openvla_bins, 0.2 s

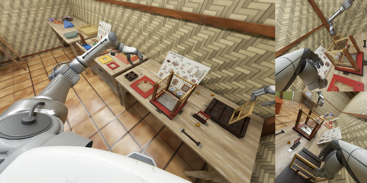R 746 64 563, 0 64 77, -67 -57 48, 32, tips 15 27 134, 25 78 136, 7 73 135, -11 74 131. L -8 -222 717, 34 59 73, -94 25 24, 44, tips 14 -20 134, 25 -81 136, 6 -81 135, -11 -82 131. Base. Camera 736, 0 -64 -77

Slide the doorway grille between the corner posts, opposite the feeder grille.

128 128 128 128 128 128 66 128 127 128 128 127 128 128 126 128 128 126 128 128 128 128 128 128 128 110 128 128 128 128 128 128 128 128 128 128 128 128 128 128 128
